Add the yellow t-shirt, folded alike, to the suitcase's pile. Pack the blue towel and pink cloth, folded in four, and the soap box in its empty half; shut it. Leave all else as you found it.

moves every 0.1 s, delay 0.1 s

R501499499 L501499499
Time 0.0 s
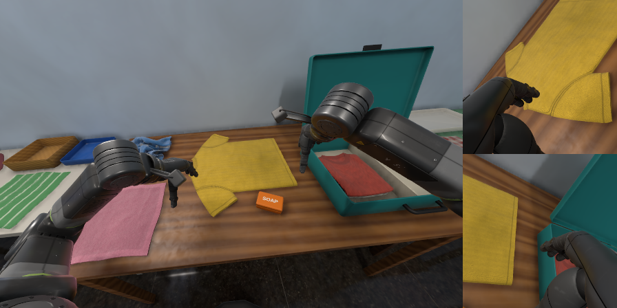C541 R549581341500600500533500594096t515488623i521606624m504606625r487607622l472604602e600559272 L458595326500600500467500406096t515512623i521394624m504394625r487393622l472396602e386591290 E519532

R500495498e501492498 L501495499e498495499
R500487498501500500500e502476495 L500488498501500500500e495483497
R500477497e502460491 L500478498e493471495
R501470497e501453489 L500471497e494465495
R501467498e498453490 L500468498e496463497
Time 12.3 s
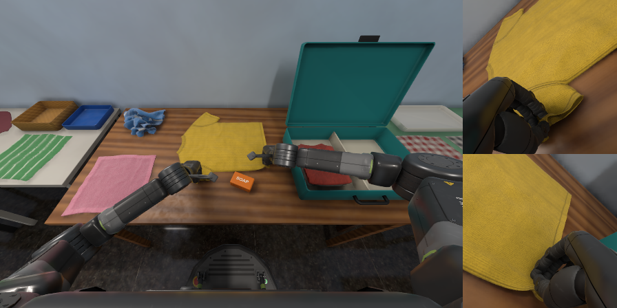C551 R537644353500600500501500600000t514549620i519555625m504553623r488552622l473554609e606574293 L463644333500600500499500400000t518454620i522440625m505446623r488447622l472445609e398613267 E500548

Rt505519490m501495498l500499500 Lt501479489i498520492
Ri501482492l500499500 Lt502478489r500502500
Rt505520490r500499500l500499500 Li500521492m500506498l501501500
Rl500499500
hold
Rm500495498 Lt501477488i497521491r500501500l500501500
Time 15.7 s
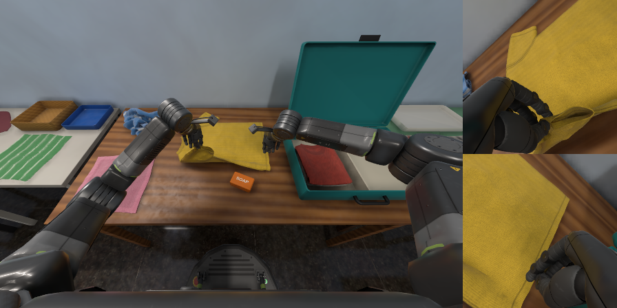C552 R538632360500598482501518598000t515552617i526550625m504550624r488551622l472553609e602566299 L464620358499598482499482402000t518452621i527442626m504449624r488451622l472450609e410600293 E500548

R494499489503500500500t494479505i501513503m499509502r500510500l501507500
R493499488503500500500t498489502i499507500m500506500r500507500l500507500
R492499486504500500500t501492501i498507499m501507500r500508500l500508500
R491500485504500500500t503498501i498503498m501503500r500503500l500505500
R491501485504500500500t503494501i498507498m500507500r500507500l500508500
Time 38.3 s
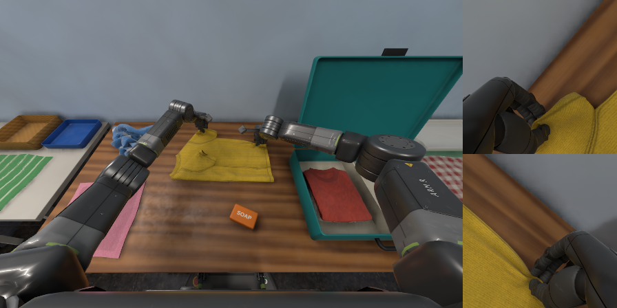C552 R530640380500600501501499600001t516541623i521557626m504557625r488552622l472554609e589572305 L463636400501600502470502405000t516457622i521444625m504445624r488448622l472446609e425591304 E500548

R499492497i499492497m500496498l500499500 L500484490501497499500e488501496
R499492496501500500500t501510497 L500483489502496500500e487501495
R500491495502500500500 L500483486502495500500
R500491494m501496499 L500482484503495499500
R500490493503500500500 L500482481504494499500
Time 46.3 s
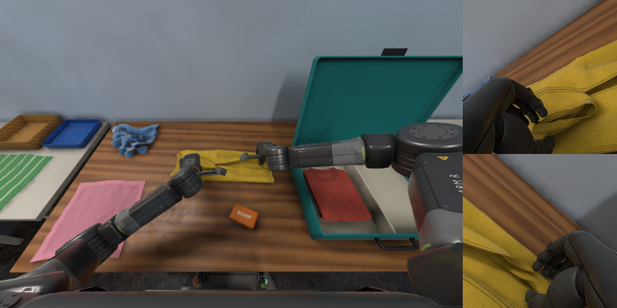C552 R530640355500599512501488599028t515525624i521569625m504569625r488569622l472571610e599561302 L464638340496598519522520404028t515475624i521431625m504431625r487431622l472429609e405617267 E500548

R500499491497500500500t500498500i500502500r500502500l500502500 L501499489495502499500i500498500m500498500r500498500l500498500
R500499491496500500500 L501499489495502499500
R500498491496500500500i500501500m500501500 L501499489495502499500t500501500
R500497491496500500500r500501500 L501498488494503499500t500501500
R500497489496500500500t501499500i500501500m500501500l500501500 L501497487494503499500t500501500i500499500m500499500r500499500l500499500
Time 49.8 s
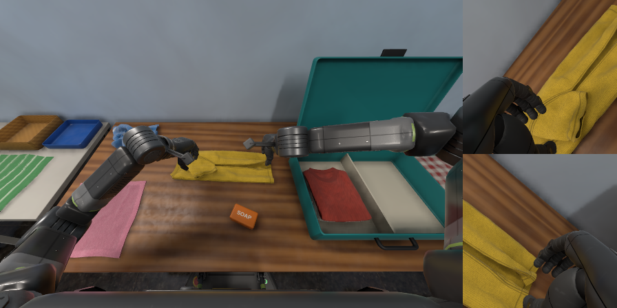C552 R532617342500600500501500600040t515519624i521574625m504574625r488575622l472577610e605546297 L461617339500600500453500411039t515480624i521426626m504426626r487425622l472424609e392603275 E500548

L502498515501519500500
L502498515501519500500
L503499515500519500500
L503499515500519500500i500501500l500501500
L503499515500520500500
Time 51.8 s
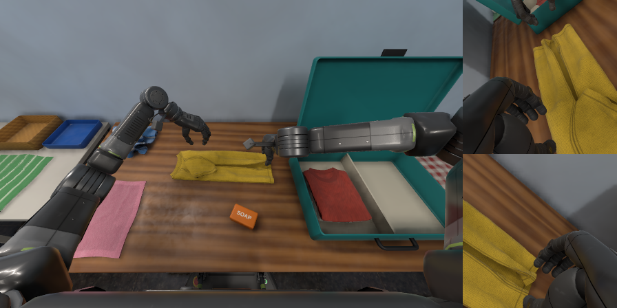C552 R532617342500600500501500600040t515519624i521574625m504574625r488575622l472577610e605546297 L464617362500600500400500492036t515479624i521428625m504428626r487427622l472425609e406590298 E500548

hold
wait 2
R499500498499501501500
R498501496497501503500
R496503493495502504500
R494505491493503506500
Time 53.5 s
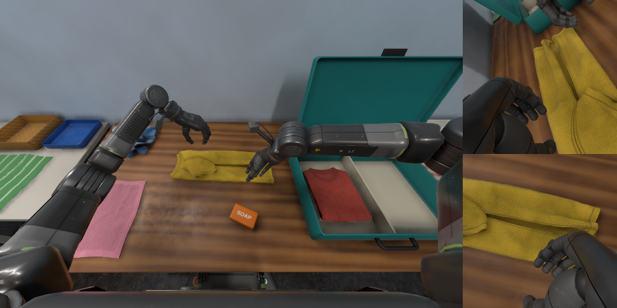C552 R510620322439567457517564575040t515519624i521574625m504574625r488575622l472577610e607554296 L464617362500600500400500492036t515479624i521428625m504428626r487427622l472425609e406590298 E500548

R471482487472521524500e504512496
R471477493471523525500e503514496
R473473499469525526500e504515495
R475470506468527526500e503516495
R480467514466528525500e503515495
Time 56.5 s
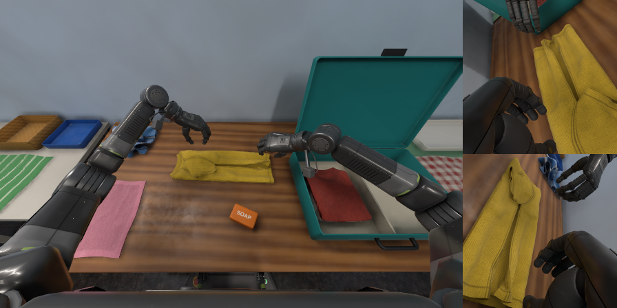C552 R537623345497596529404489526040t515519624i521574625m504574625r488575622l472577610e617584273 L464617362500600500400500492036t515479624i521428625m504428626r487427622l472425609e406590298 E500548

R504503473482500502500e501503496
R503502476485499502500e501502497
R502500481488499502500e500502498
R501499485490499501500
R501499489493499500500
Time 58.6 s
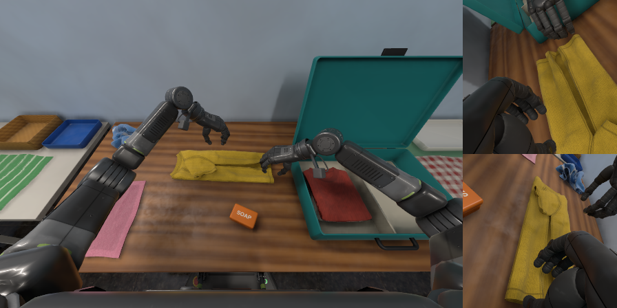C552 R538629332493600502404493527040t515519624i521574625m504574625r488575622l472576610e617587271 L486618362499600500400499492037t515479624i521427625m504427626r487427622l472425609e420591304 E500548

R499506499 L532503499
R499507499 L533503499
R499506499 L532504499500500501500
R499507499t500501500i500499500m500499500 L532505499
R499507500t500500501 L533505499
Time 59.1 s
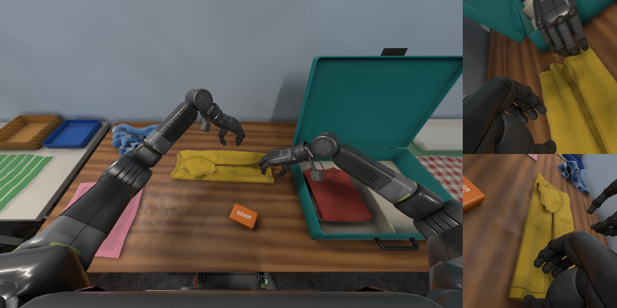C552 R538632332493600502404493527039t515520624i521574625m504574625r488575622l472576610e617589270 L502620362498600499400498492038t515480624i521427625m504427626r487426622l472425609e432590306 E500548

R499507500 L532505499
R499506500 L531505498501500501500
R499506499m500501500 L531506499
R499506499t500500499 L530506499
R498507499 L530507499500500501500e526492503
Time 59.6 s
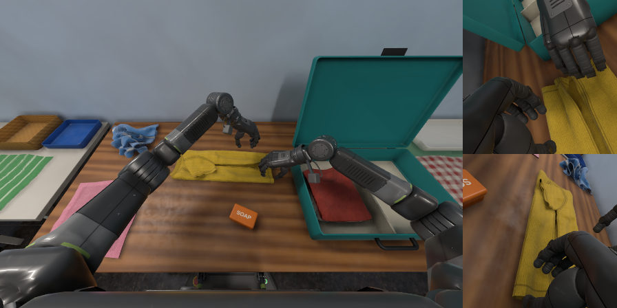C552 R538636333493600502404493527039t515520625i521573625m504574625r488575622l472576610e616590270 L517624362497600500400497492038t515480624i521427625m504427626r487426622l472425609e444589308 E500548

R498506499 L531508499e525486505
R498506499m500499500r500499500 L531510499500500501500e525482506
R499506500 L529513499500500502500e525483504
R499506499 L526514499e526486502
R499505499 L520515499e522490500
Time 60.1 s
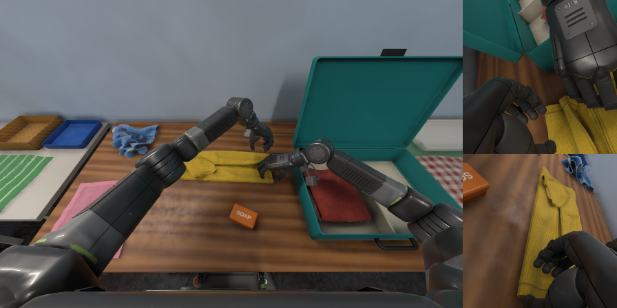C552 R538640333493600502404493527039t515520624i521573625m504573625r488574622l472576610e615591270 L532629362494600499401494492038t515480624i521427625m504427626r487426622l472425609e456582310 E500548

R499504499 L514515499500500500500e518492499
R499504500 L507516499e512495499
R499504500 L504516499e509497499
R499503499 L501516500501500500500e506499499
R499503499 L500516499e507501499
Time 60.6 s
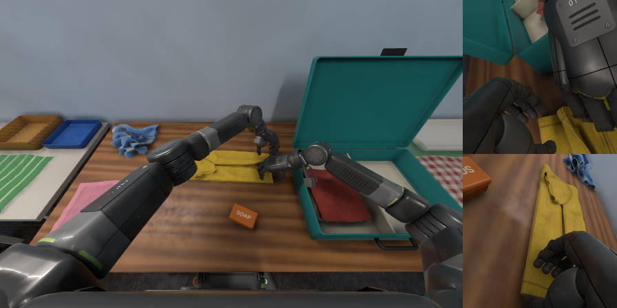C552 R537643333493600502404493527039t515520624i521573625m504573625r488574622l472576610e614592270 L538638362493600499401493492038t515480624i521427625m504427626r487426622l472425609e462580309 E500548

R499502499 L500516499e507501498
R499502499 L499514498e507501498
L499508499e505500498
Rm500501500 Le503500499
L498503499m500498501
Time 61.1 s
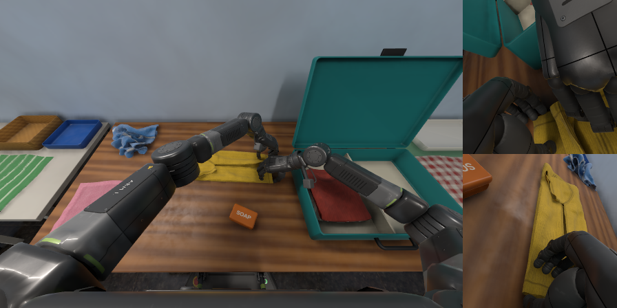C551 R537644333493600502404493527038t515520624i521573625m504573625r488574622l472576610e614593270 L538643362494600500400494492037t515480624i521427625m504428625r487426622l472425609e464580309 E500548

hold
Rt500501501 Lm500497501
hold
Lm500496502
Rt500503500i500499500r500496500l500496500 L497502499t501497500i500502500m500498501r500505500l500504500
R498501500t501509499i500496500m500498500r500494500l500493500 L496502499t501492499i499505499m500500501r500506500l500506500
R497501500t501514497i500493499m500496499 L495502499t501487498i499507499m500502501
R496501500t501515496i500492498m500495499r500496500l501496500 L495502499t501487497i500507498m500503500r500503500l501503500e497497502
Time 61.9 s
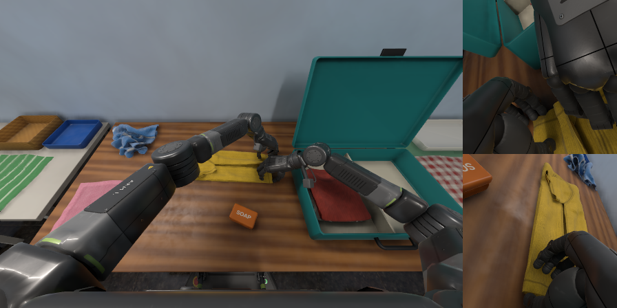C552 R537644333493600502404493527028t515528624i521570625m504571625r488569622l472570610e614593270 L538643362494600500400494492027t516473623i521432625m504429624r487432622l472430609e463580309 E500548

R496501500t501511497i500493498m500495499r500496500l501497500 L494502498t501490498i500506499m500503500r500503500l501503500
R497500500i499495499l500497500 Lt500493498i500505499m500503500r500503500l500503500
R497500500m500498500r500498500 L495502498t500496499r500503500l500503500
R497500500500500500500t500502500i500497500m500498501r500498500l500498500 Lt500496500i500503500m500502501r500503500l500503500
R497500500t500503500i500497500m500498501r500498500l500498500 L495501499t500497500i500503500m500502501
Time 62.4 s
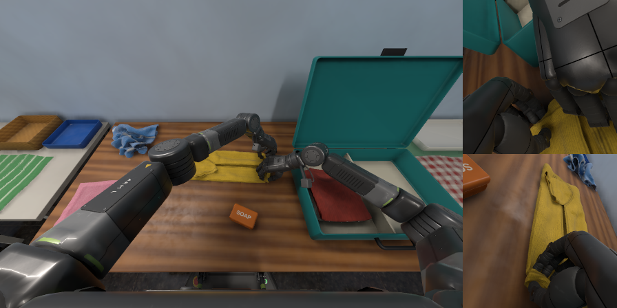C552 R536644334493600502404493527012t516537621i521563624m504566624r488564622l472566610e613593271 L537644362494600500400494492012t516463621i521438624m504435623r487436622l472434609e461579310 E500548

R497500500i500497500m500498501r500498500l500498500 L495501499t500497500i500503500m500502501r500502500l500502500
R497500500t500504499i500496500m500498500r500498500l500497500 L495502499t500496499i500504500m500502501r500503500l500503500
R497500500t500504499m500498500r500497500 L495502498t500496499m500502501r500503500
R497500500t500504499i500497499m500498500l500497500 L495502498t501496499i500504499m500502501r500503500l500503500
R497500500i500497499r500498500 L494502498t501495499i500505499m500502501r500503500
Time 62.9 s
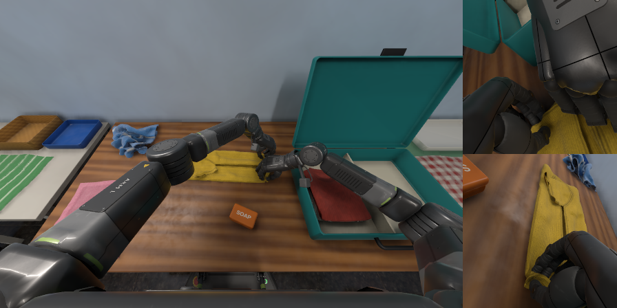C552 R535644334493600502404493527005t516540621i521559624m504562624r488560622l472562610e612594271 L535644362494600500400494492006t516460621i521441624m504438624r487440622l472438609e460579310 E500548

R496500500t501504499m500498500l500498500 L495502499m500502500l500502500
R496500500i500497500r500499500 L495502499m500502500r500502500l500502500
R496500500t501505499r500499500 L495502499t501495498i500505498m500502500r500502500l500502500
Rr500499500l500499500 L495502499t501494498m500502500l500502500
R497501500t501506498i500497499m500499500r500498500 L495502499
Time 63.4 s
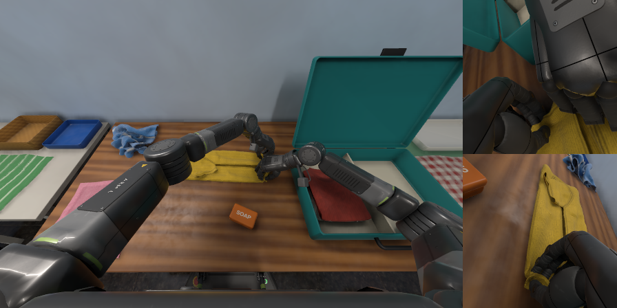C552 R533644334493600502404493527004t516540622i521558624m504560624r488558621l472560610e612594272 L534644362494600500400494492003t516460622i521442624m504440624r487444622l472442609e458580310 E500548

Ri500496499m500498500l500498500
Lm500502500
hold
Rt501507498 Li499505499
hold
Rr500499500
Ri499496499 Lm500502500r500501500l500501500
Rm500498500 Lt501493498
R498500499 L497502499
R497497499l501499500 L495498499i500505498m500502500
R495493499500500499500t501508498i500495499r500499500 L493494499500500500500m500503500
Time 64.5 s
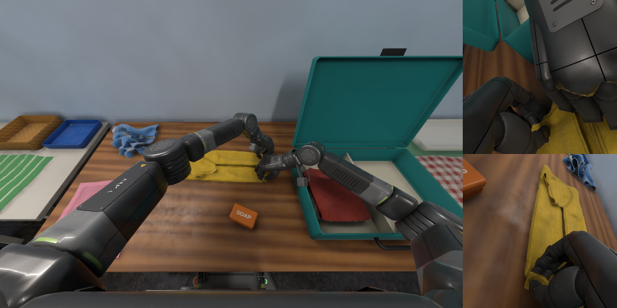C552 R533644334493600502404493527003t516540622i520558624m504559624r488556622l472558610e611594273 L534643362494600500400494492003t516459622i521442625m504441624r487445622l472443609e457580311 E500548

R492488500500500498500 L491489500500500499500i500506498r500501500
R491483500m500498499r500499500l500499500 L491485500t501493498l500501500e485492505
R490481500499500498500t501508497i500494498m500497499r500498500 L490481500500500498500e483490506
R489480500499500498500i500493498l500499500 L489480499500500498500t501492498m500503499e482491505
R487480500499500498500 L487479499500500497500t501492497i499506498r500501500
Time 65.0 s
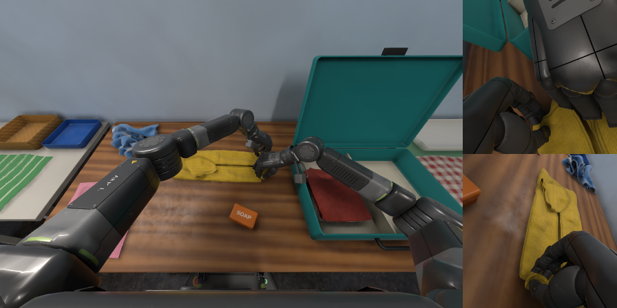C552 R529636334496600501404496527002t516541623i521558625m504558624r488554622l473557610e610593276 L530637362496600500400496492002t516459623i521443625m504441625r487446622l472444609e449576312 E500548

R486479500500500497500t501509497 L486478500500500497500i499507498l500501500
R484478500500500497500l500499500 L484478500500500497500t501492497
R482478500499500497500 L483478500500500497500m500503499
R481479500499500497500 L481479500500500497500t501491497
R480479500499500496500m501497500 L481479501500500496500
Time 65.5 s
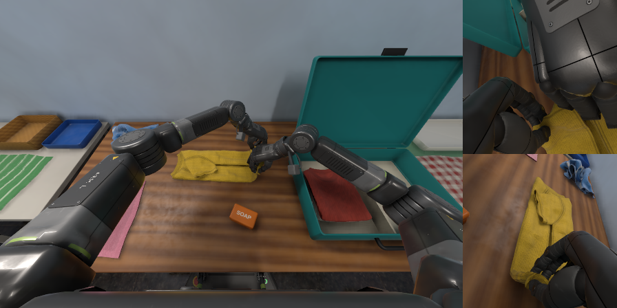C552 R523628335500600500404500527002t516541623i521558625m504558624r488554622l473555610e605591284 L524628362500600500400500492002t515459623i521443625m504442625r487447622l472445609e439574314 E500548

R479479500499500496500 L479479501500500496500m500504499r500501500
R477479501499500497500m500496499r500499500 L478480500500500496500
R477480501499500497500t501510497i499493498l500499500 L477480500500500496500i500508498
R477481501499500496500 L477481500500500496500l501501500e477494497
R477482500499500496500r500499500 L477482501501500497500
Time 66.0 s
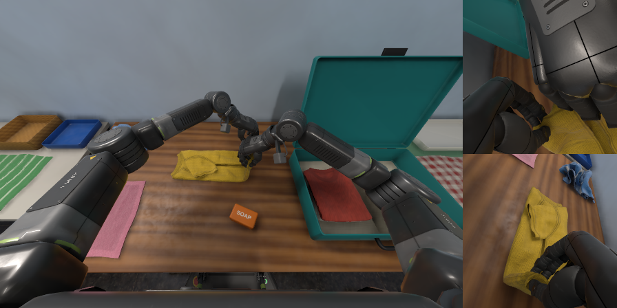C552 R513618335506600498404506527002t516541623i521558625m504558625r488553622l472555610e596587293 L514618363507600500401507492002t515460623i521443625m504442625r487448622l472445609e427572313 E500548

R476483500499500496500t501511496i500492497m501496498l500499500 L476483501501500497500t501490496m500504498r500501500
R477485500500500497500r500499500 L477485500500500497500l500501500
R478486501500500497500 L478486500500500496500
R479487501499500497500 L479488500500500496500
R480488500499500497500 L480490499500500497500
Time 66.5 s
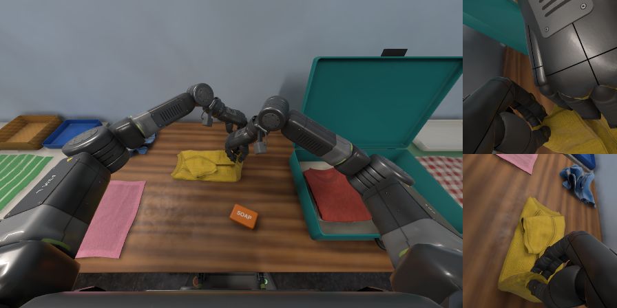C552 R503611336512599497404512527002t516541623i521558625m505558625r488552622l472554610e586584302 L503611364513599502401513492002t516460623i521444625m504443625r487449622l473447609e417572310 E500548

R482490500500500497500 L481491499500500498500
R484492500500500498500 L483491500500500498500
R486493500500500498500 L486493500500500498500
R488495500 L489494500500500498500
R493496500500500499500 L493497499
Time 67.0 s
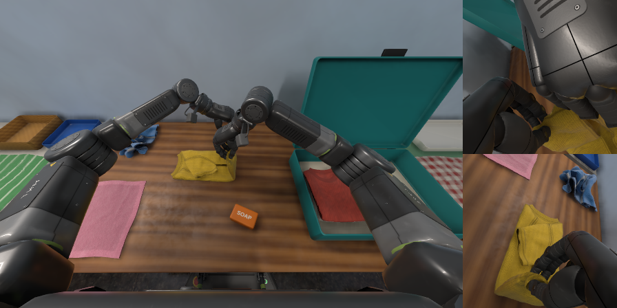C552 R495608337516599496405516526002t516541623i521557625m505557625r488552622l472554610e578581307 L495608364517599501402517492002t516460623i521444626m504443625r487449622l473447609e411572308 E500548

hold
hold
L501498499
hold
hold
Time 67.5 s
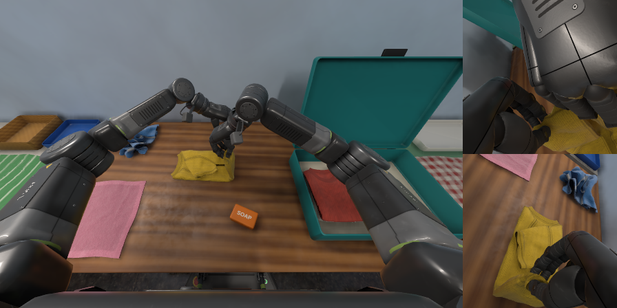C552 R494607337516599496405517526002t516541623i521557625m505557625r488552622l472554610e577580307 L494607364517598501402517492002t516460623i521444626m504443625r487449622l473447609e411572308 E500548

hold
L501499499
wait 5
R496500499500500499500 L496499499
R492500499499501499500 L492500499500500499500
R487501499499501498500 L487501500500500498500e491500496
R485501500 L484502500
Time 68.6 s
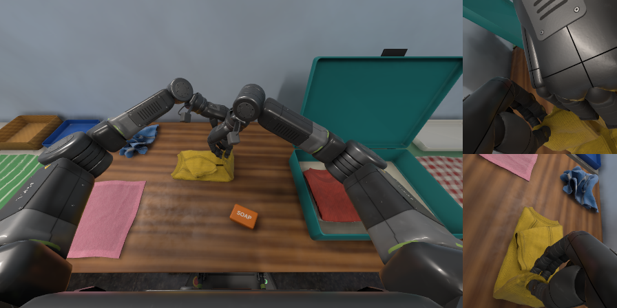C552 R491607337518598494406519527002t516541623i521557625m505557625r488552622l472554610e574580308 L492608364518598501402518492002t516460623i521443626m504443625r487449622l473447609e409572307 E500548

R482502500500500498500 L482502500501500498500
R481503500500501498500 L481503499500500498500
R480504500500501497500 L480505499500500497500
R479505501500501497500 L478506500500500497500
R478507500499501497500 L477507500
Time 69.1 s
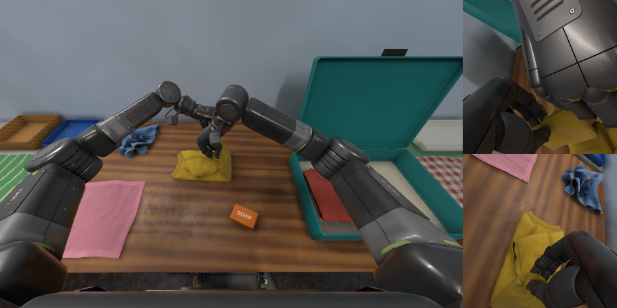C552 R482610338522597494407523528002t516541623i521557625m505557625r488552622l472554610e564579310 L482610365523597502403523492002t516460623i521443626m504443625r487449622l473447609e403574303 E500548

R477508500499501498500 L476507501501500498500
R477509500499501498500 L476509500500500497500
R476510501500501498500 L475510500500500497500
R476511500 L476511500500500498500
R476511500500501499500e475497500 L476512501501500498500t501490497
